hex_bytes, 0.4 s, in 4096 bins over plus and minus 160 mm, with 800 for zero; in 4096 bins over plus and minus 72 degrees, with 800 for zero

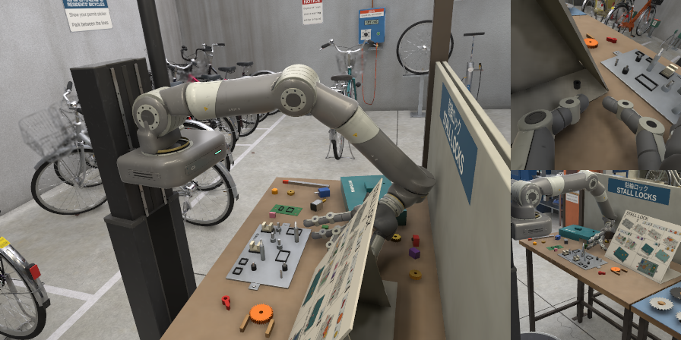R 154 566 765, -79 46 -41, -50 -9 86, 20, tips 0 -23 176, 30 124 158, 0 20 178, -30 125 157. Base. Camera 599, -4 38 93, 99 10 0

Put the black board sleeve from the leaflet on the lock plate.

8307588C6800800800DE7800800800800800800800800800800800800800800800
